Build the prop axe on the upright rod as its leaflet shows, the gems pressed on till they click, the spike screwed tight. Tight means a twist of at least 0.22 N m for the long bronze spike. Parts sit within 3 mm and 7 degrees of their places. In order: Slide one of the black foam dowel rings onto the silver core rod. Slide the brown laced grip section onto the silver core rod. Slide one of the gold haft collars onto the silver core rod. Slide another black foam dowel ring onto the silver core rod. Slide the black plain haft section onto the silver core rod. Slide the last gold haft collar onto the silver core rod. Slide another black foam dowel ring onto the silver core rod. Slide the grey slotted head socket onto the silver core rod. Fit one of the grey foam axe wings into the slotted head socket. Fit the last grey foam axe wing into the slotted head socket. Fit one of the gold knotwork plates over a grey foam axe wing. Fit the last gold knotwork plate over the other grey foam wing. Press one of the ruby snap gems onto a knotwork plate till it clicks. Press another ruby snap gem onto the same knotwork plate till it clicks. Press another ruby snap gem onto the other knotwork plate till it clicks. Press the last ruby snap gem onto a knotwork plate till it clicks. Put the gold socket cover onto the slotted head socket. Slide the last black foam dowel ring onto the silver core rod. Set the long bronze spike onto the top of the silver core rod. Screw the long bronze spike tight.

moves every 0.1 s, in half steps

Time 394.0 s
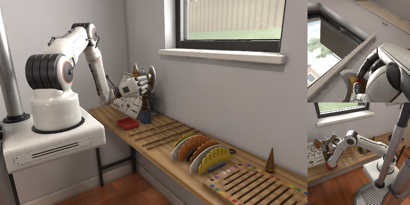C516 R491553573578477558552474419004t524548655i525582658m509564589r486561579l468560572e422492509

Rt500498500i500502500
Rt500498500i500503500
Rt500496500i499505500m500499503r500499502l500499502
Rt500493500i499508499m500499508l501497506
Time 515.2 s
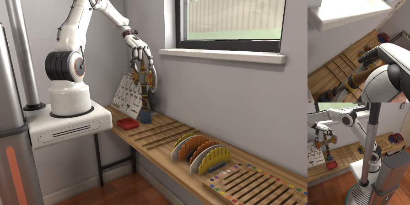C516 R478541597500600500576500435136t521484675i534649677m509649678r486557594l470555585e428453516

R500498497500504500500
R500498497500504500500
R500498497500506500500
R500498497
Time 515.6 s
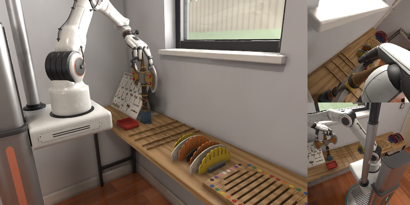C516 R478541597500600500573500432136t521484675i534649677m509649678r486557594l470555585e428454517

hold
hold
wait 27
R500498497500502500500
R500498497500504500500
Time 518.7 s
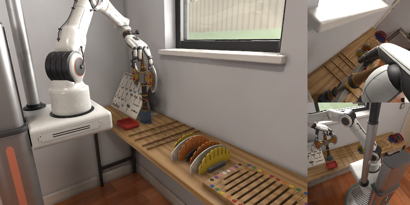C516 R478541597500600500573500431136t521484675i534649677m509649678r486557594l470555585e429454517

R500498497500506500500
hold
R500498497500502500500
hold
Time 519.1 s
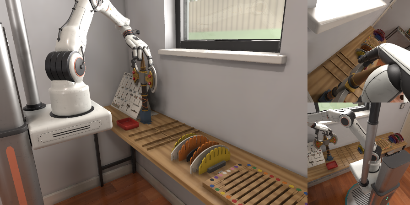C516 R478541597500600500571500429136t521484675i534649677m509649678r486557594l470555585e429455518

hold
hold
hold
R498498499
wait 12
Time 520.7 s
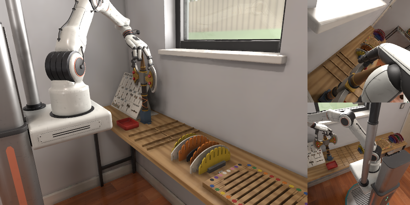C516 R478541597500600500571500429136t521484675i534649677m509649678r486557594l470555585e429455518

hold
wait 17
R500498497500498500500
R500498497500494500500
R498498496502490501500
